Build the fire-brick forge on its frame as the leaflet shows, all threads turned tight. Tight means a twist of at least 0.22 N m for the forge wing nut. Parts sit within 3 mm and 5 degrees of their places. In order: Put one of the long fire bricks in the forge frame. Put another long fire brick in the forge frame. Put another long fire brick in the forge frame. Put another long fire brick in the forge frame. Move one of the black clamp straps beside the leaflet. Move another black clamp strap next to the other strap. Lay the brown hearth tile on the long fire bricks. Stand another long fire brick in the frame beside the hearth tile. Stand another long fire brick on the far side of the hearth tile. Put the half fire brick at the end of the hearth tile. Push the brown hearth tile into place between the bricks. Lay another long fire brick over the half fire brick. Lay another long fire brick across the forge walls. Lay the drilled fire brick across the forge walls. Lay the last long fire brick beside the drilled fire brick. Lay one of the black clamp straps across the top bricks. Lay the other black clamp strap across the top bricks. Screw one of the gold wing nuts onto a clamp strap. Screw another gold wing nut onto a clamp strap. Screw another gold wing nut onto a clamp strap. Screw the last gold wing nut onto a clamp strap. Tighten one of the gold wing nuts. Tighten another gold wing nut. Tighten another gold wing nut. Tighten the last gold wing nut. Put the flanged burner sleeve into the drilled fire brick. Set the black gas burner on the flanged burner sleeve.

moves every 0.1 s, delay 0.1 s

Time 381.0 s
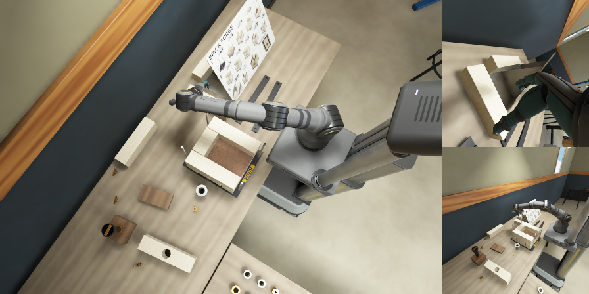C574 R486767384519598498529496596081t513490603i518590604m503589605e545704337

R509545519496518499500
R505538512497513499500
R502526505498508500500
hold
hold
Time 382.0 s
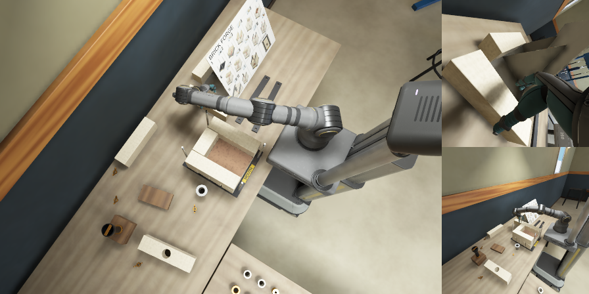C574 R489786391519597488552500586081t513490604i517589604m503588605e539717346

R501516500t500512501i500489500m500488500
Ri500489500m500488500
R500505501t500506499i500489500m500489500
Rt500503498i500494500m500500499
R500501500t500507499i500501500m500502500
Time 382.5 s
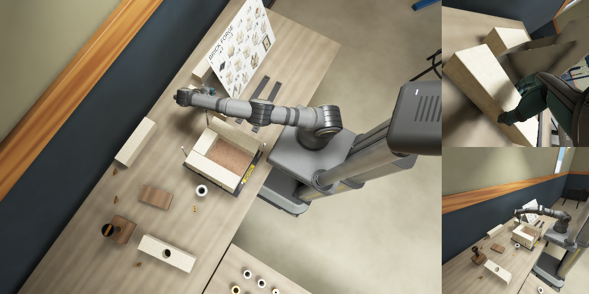C574 R490791391519597488552500585055t513504605i517572605m503572605e539720346

Rt500503500i500497500m500498500
Rt501514500i500488499m500492499
Rt502525497i500480497m500488498
Rt502528496i500480497
Rt502531494i500478496m500487498
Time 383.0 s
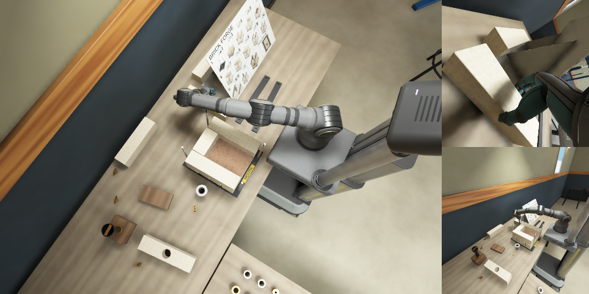C574 R490791391519597488552500586051t513506605i518570605m503571605e539720346

hold
hold
Ri499478496
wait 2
R500489500500498500500
R501477499500496500500
R503458499501490500500
R506442498501485500500
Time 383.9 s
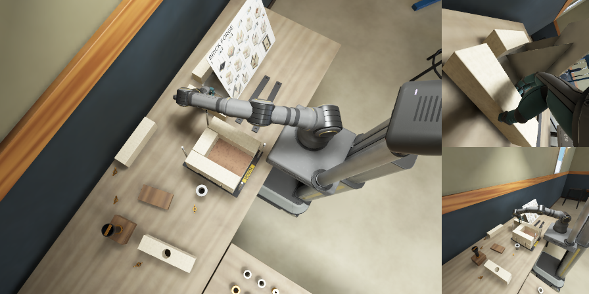C574 R489788391519597488550500587051t514506605i518570605m503570605e539718345

R508429498500480500500
R508424497500477500500
R509423496500475500500
R509424493500475500500
R508427488500475500500
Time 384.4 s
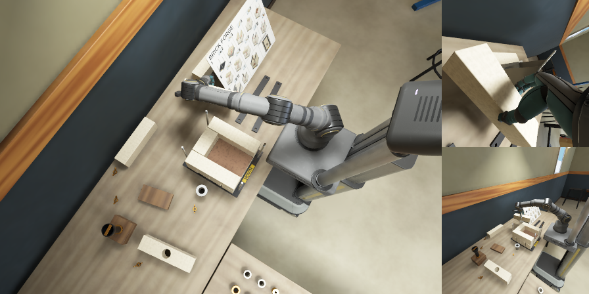C574 R492761389521598495523500597051t514506605i518570605m503570605e549699339

R508431482500475499500
R507437473500474499500
R507443465500474499500
R506450454500474500500
R505457446500475500500t500530495
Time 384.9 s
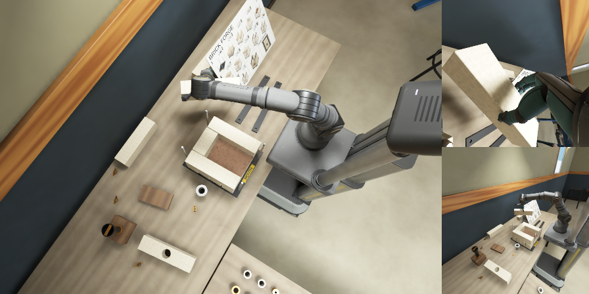C574 R495736380522597503488500599051t514506605i518569605m503570605e565683336

R504466437500476500500
R503474432500477500500
R502482428500477500500
R501489428499477500500t500532494
R500498432499476499500
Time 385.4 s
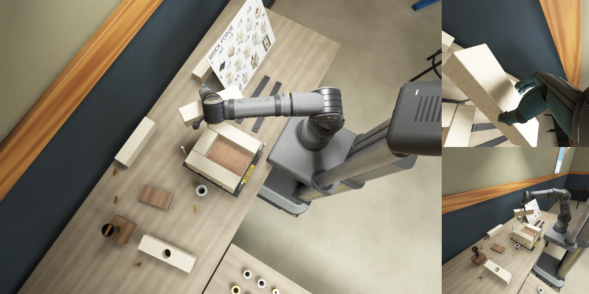C574 R496725357520597510459499591051t513506605i518569605m503569605e578676334

R498508439499475499500
R495522452500475499500
R492537467500475500500
R489550484500476500500
R487558497499477500500
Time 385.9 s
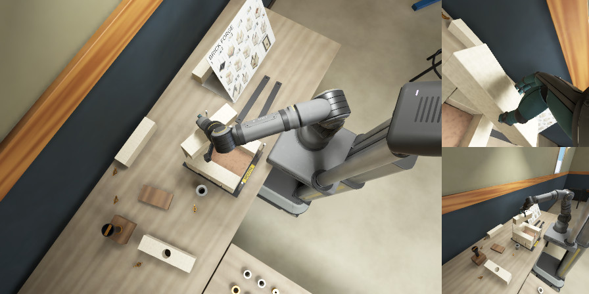C574 R494730334516597516431500572051t512506605i518569605m503569605e581675331

R489556504499481500500
R491548506499486500500
R495531505499492500500
hold
Rt503532494m501489497
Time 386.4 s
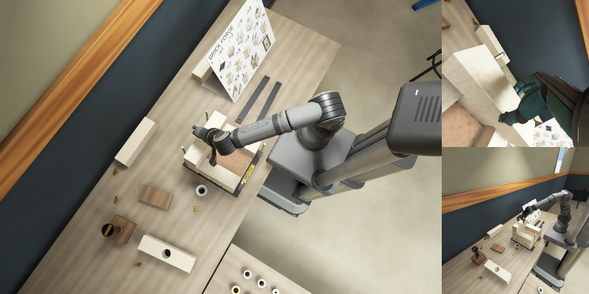C574 R489751334512597520415500552051t512506605i518569605m503570605e579677330

hold
hold
hold
R499499503502500500500
R497501504504500500500
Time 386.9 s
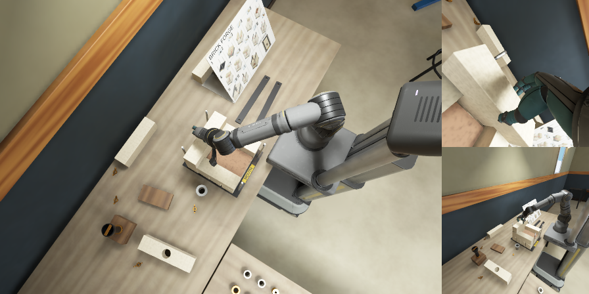C574 R489752334512597519415500552051t513506605i518569605m504569605e579677330

R497504504
R498506503
hold
hold
hold
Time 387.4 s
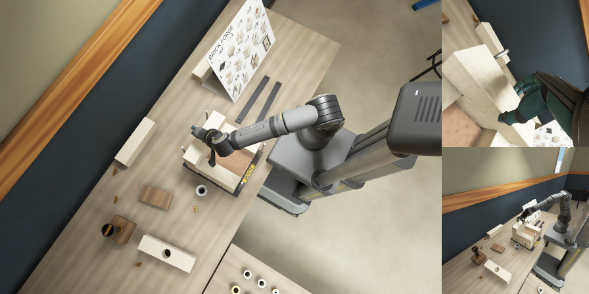C574 R488754335512597523415498552051t513506605i518569605m504569605e577678329

hold
R500501501t501524497i499484498m500492499
Rt500508500i500495500m500497500
Rt500499500i500501500m500501500
Rt500499500i500501500m500501500
Rt501498500i500501500m500501500
R501500501t501498500i500502500m500502500
Rt500495500i500507500m500506500
Rt500491500i500512500m500511500
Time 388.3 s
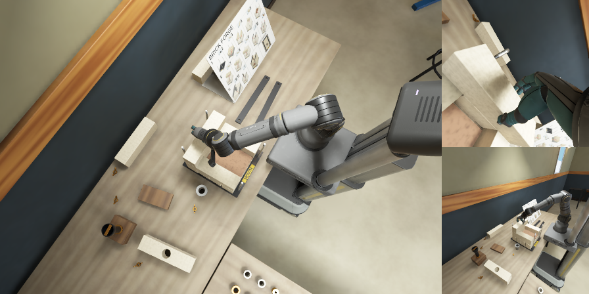C574 R488754335512597523415498552057t513503605i518572605m504572605e577678329

Rt500490499i500513500m500513500
Rt500494499
hold
hold
hold
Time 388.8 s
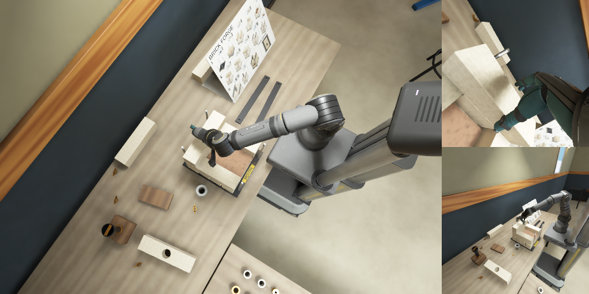C574 R488754335512597523415498552081t513492604i518587605m504586605e577678329

hold
R500497501
R500484501
R500468502
R499452505
R498445511501500499500
R495456528503501497500
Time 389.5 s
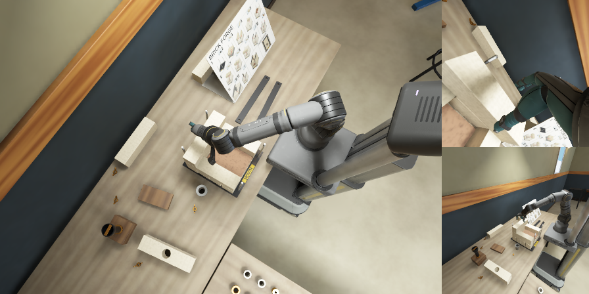C574 R488744336512597523415498552081t513492604i518587605m504586605e579676331

R492475547504501496500
R489496561505501495500e489503504
R488510567506501495500
R488517568506501495500
R488522568506501495500
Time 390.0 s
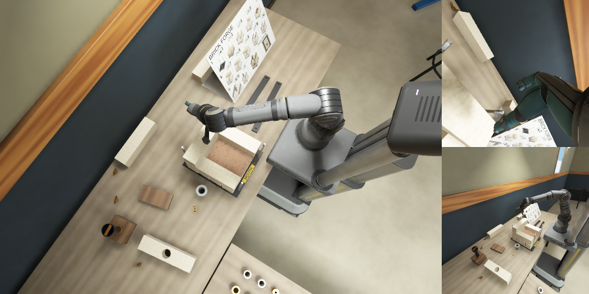C574 R485738355518594528415500553081t513492604i518587605m504586605e578676334

R488524567506501495500
R488526566505501495500
R488527565505501495500
R489528565505501495500
R489530565506501495500
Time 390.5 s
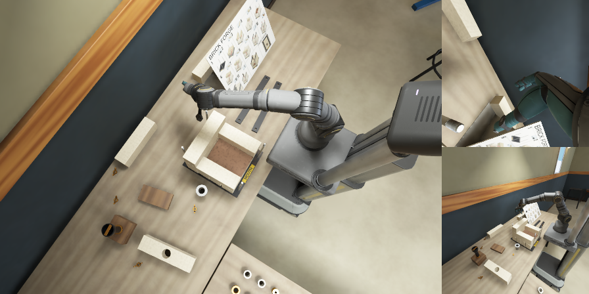C574 R480748381526590535416503555081t513492604i518587605m504586605e567681336

R489531564506501495500
R489532564505501496500
R490534563505501496500
R491537561505501496500
R492541557505501496500
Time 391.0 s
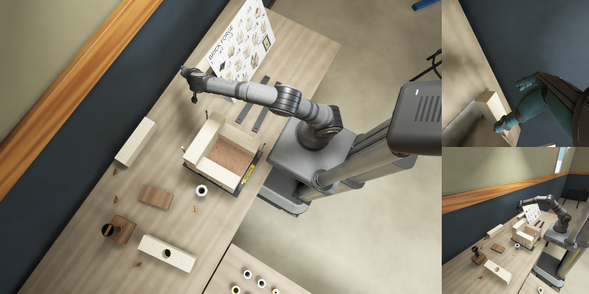C574 R476760407532586540417505556081t513492604i518587605m504586605e554692344

R495547547
R498552535502500498500
R501551522
R502544512
R502529505
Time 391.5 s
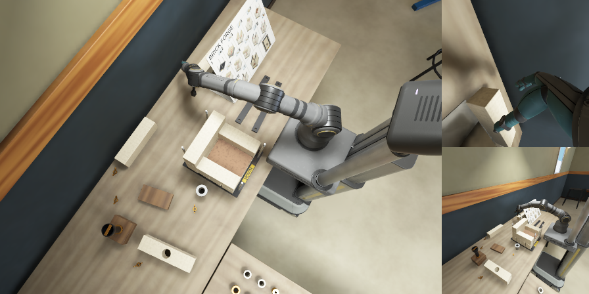C574 R475779422536583543418506557081t513492604i518587605m504587605e544706353

R501515502
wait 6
R501499500
hold
hold
hold
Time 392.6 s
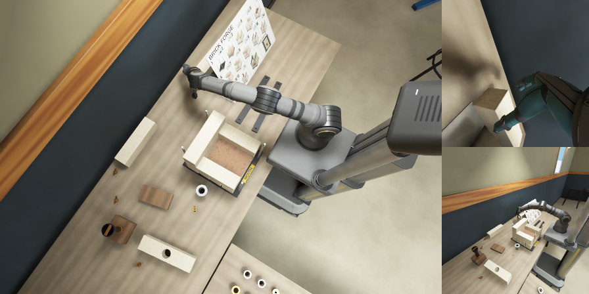C574 R475784423536583543418506557081t513492604i518587605m504586605e543710353

R503507504
R506514508
R509519510
R509519511
R508515509
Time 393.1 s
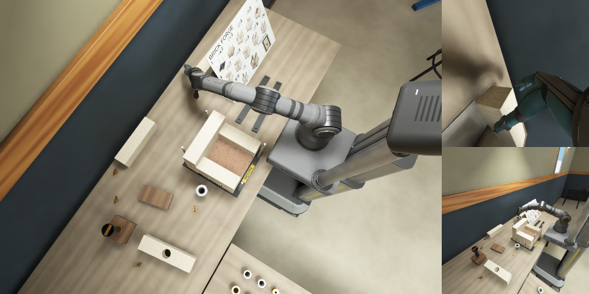C574 R477788424536583543418506557081t513492604i518587605m504587605e542711353

R506512508
hold
hold
R501501501
hold
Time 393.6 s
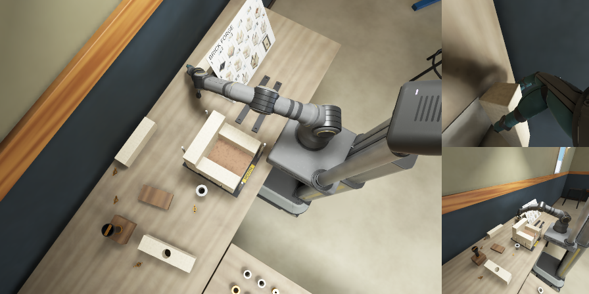C574 R479793427536583543418506557081t513492604i518587605m504586605e542713354

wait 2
Rt500508501i500495501m500495500
Rt500513501i500490501m500489500
Rt500513500i500489500m500488500
Rt500510500i500491499m500488500
Rt500504500i500492499m500490500
Rt500505500i500503500m500501500
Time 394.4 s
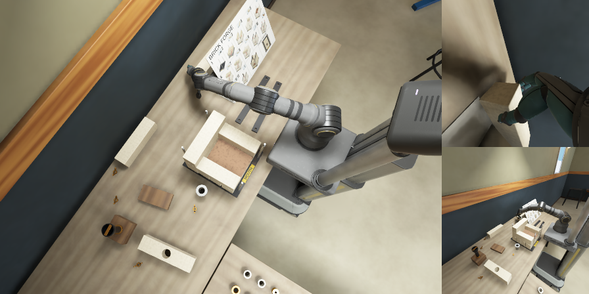C574 R479793427536583543418506557056t513506605i518575606m504574605e542714354

Rt500513499i499496500m500498499
Rt501525497i499488500m500495499
Rt502531493i499480498m500488498
hold
Rt502530493i500480498m500487498
hold
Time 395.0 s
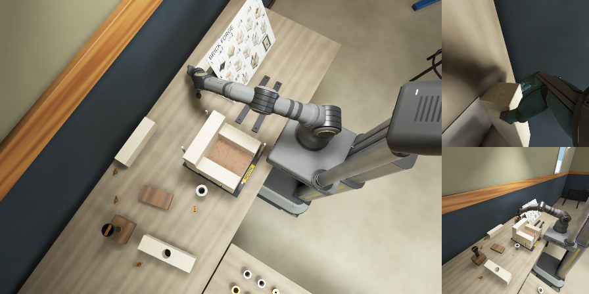C574 R479793427536583543418506557051t513510605i517574606m504574605e542713354

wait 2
R498498502499500497500
R497496503496500494500t502528493
R495496501
R494497497495500498500t501527494i499481498m500488498
R491498489495501501500i499482498
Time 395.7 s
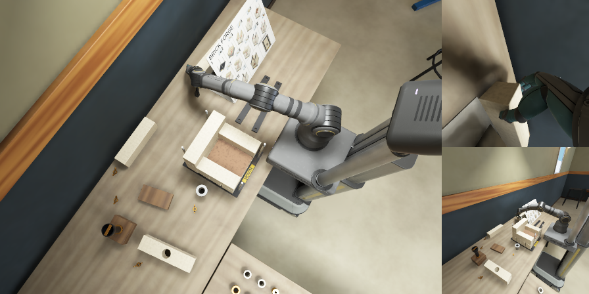C574 R478792427540582541418511557051t514510605i518573606m504574605e542715357

R488497483494501503500t500526494
R487498481494502504500m500489498
R488497483494502504500t499525495i500483499
R491498488496501503500
Rt499525495i500484499m500490499
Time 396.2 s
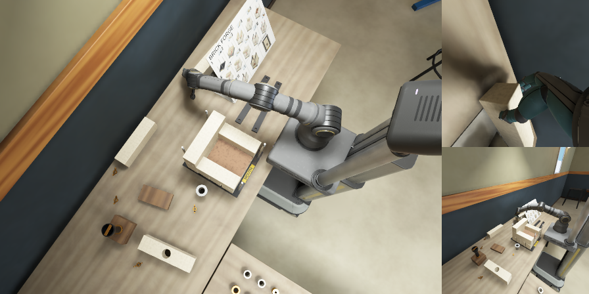C574 R473792421537586534419512558051t514509605i517573606m503573605e542715358

hold
hold
hold
hold
R496498495498500501500t499529493i500481498m501488498
R491498488495501503500t499530493i500480498
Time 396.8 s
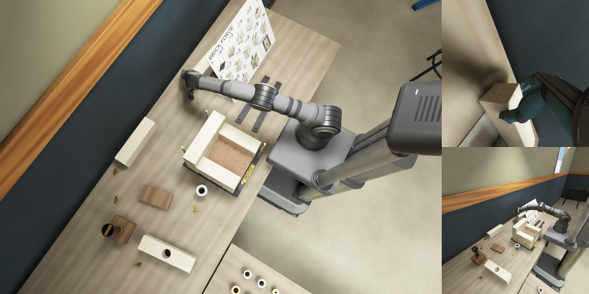C574 R472792420536587533419512558051t514509605i517573606m503573605e542715358

R484498478492502505500
R479498471490502507500
R476498467489503508500
R474498465489503508500
R474498464488503508500
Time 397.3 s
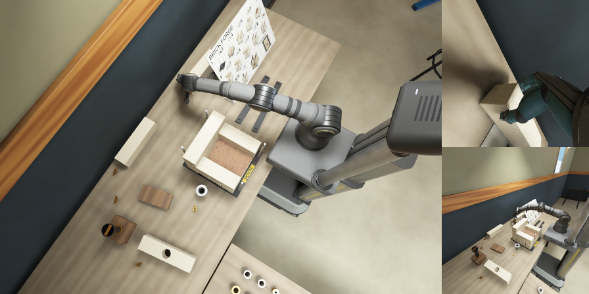C574 R466792412531592524420512558051t512509605i518573606m504573605e541717358

R475498465488503508500
R478498469489503508500
R482499475492502507500
R490501482498501509500
R498502488503500510500
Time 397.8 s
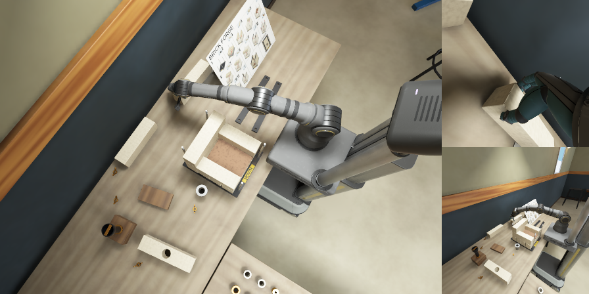C574 R456792398522597509421512560051t511509605i518573606m504573605e540721357

R503502493504500509500t503530493
hold
hold
hold
hold
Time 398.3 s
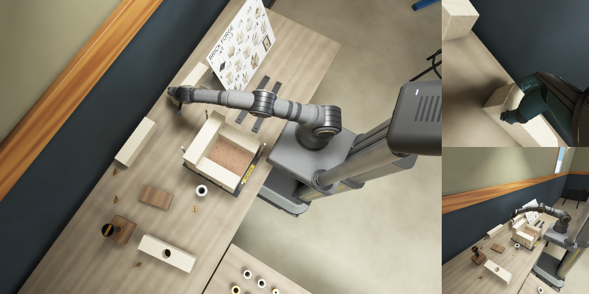C574 R455793395513598512420503560051t511509604i518573606m504573605e541715352

hold
R501500501500500500500t502516498i500490500m500494500
Rt500499500i500499500m500499500
Ri500501500m500501500
Rt500499500i500502500m500502500
Rt500499500i500502500m500502500
Rt500498500i500503500m500503500
Rt501489499i500508500m500508500
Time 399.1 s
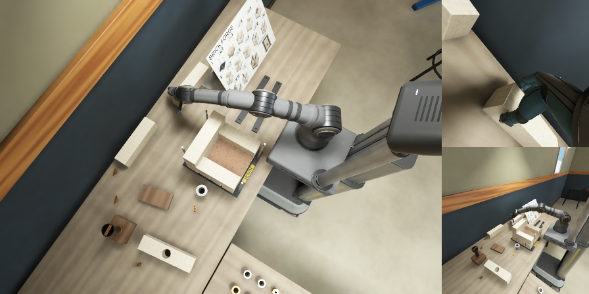C574 R455793395513598513420503560057t511506604i518575606m504576605e541715352

Rt501486499i500513498m500513500
Rt501490500i500508499m500510500
Rt501495500i500504499m499504500
Ri500500501m499498500
Ri500499501
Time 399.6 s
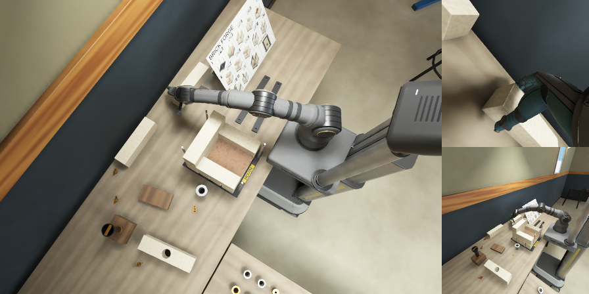C574 R455793395513598513420503560081t512493604i518587605m504588605e541715352

hold
hold
R502499503
R505498507501500500500
R511497516501499499500
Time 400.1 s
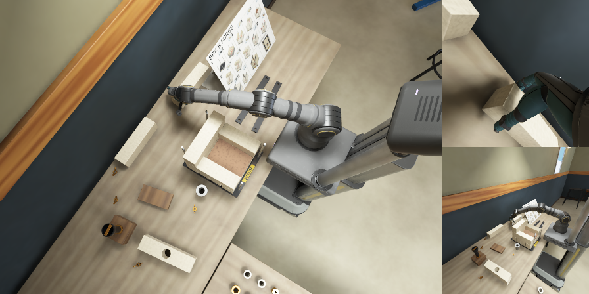C574 R455793395513598513420503560080t513493604i518585606m503585605e541715352

R517496525502499498500
R524496534502499498500
R527496539502498497500
R527498539502498497500
R523499533
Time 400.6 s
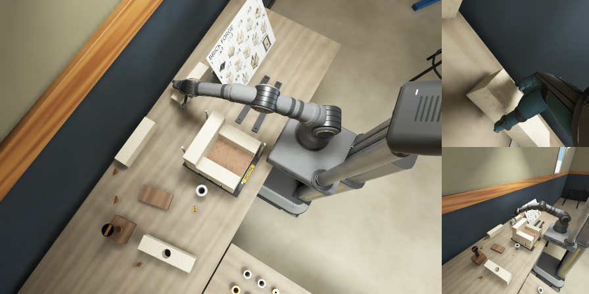C574 R462792405514598515420503559080t513493604i518585606m503585605e543711356

R517499524
hold
hold
hold
hold
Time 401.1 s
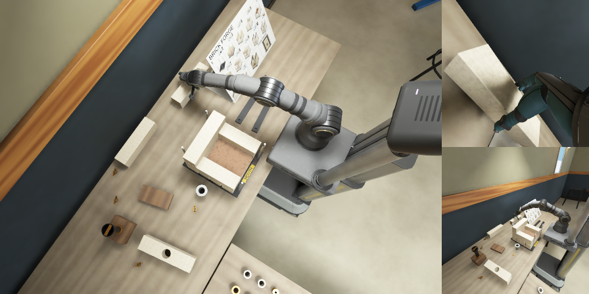C574 R468791414516597516419504558080t513493604i518585606m503585605e545708360

R501499501500499500500t500504500i500499500m500497500
Rt500510500i500494500m500491500
R502499502t500513500i500491499m500488500
Rt500512500m500488500
R501500501t500506500i500497498m500490500
Rt500506500i500494499m501500500
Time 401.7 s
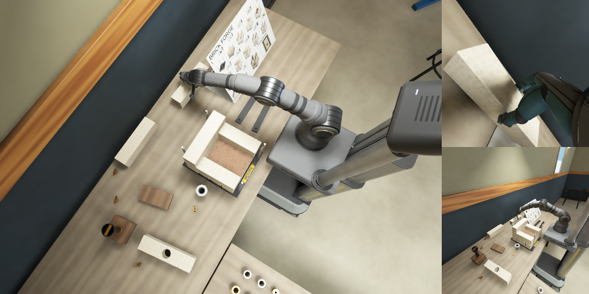C574 R469791414516597517418504558057t513505604i518575606m503574605e545708360

Rt500501500i500495500m500501500
Ri500499500m500499500
Rt500512499i500493500m500494499
Rt501524497i499486499m500490499
Rt502531494i499479498m500488498
Rm500488498
Rt502530493i500479497m500487498
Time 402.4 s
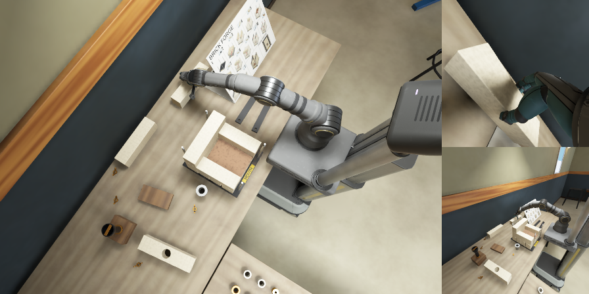C574 R469791414516597517418504558051t513509604i518573605m503573605e545708360

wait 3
R501491500t502528494i499481498
R500480499t502527494i499482498m501488498
R497463496t502526495i499483498m501489498
R495448493t501524496i500484499m500490499
R493436490
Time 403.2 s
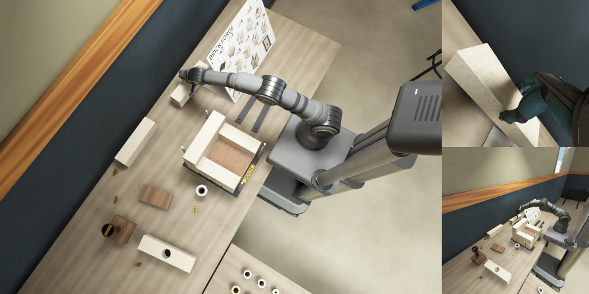C574 R468785413516597516418504558051t514509605i518572605m504573605e546706360

R493431489t500523496i500485499m500491499
R494428490
R497427492
R499427494t500526495i499483498m500490498
R501427495
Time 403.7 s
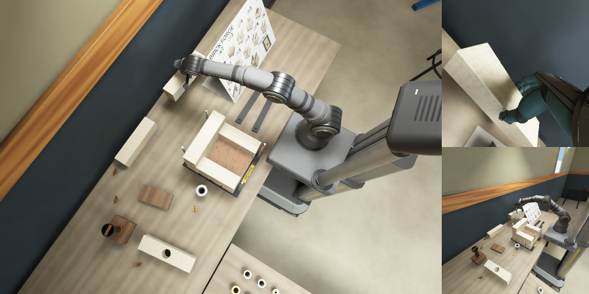C574 R466759409516597517418504558051t514509605i518572605m503573605e551697358

R503428496
R505428496500499500500
R509430495501498501500
R513434494501497501500
R517445492502496502500
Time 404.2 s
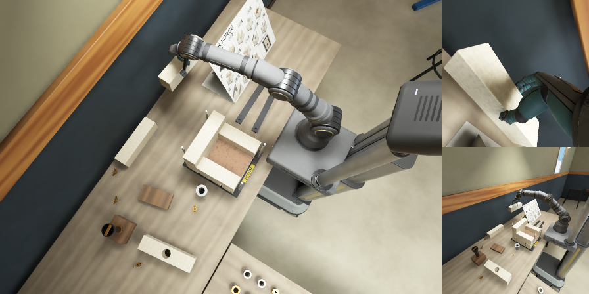C574 R467731407515597517418503557051t513509605i518572605m503573605e555693358

R518458491502496503500
R514474493
R509486496
hold
hold
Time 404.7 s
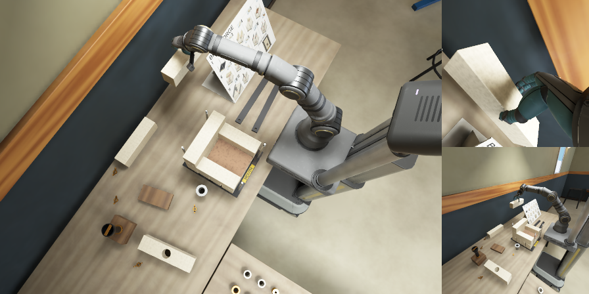C574 R472718405512597520415500553051t513509605i518572605m503573605e562686356

hold
hold
B497505500
B491513500
B484523500
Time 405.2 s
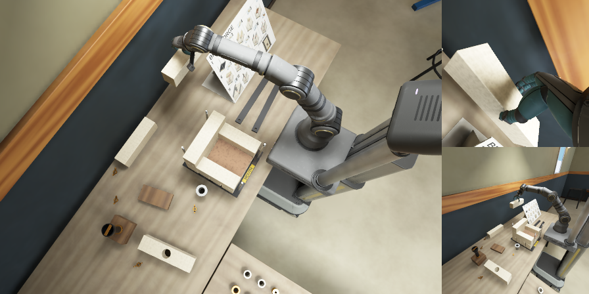C574 R472718405512597519415500553051t513509605i518572605m503573605e562685355

B478531500
B473539500
B469546500
B465552499
B462556499
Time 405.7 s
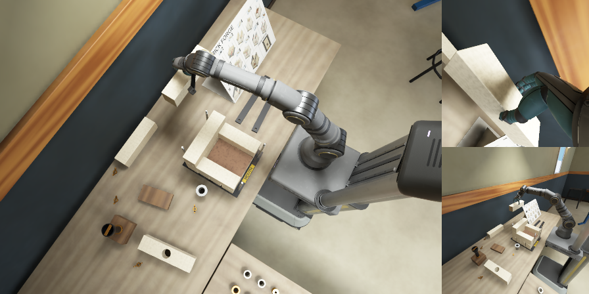C574 R474718381512597519415500553051t513509605i518572605m503573605e564685335

B461558500
B461558500
B461557500
B462555500
B465551500
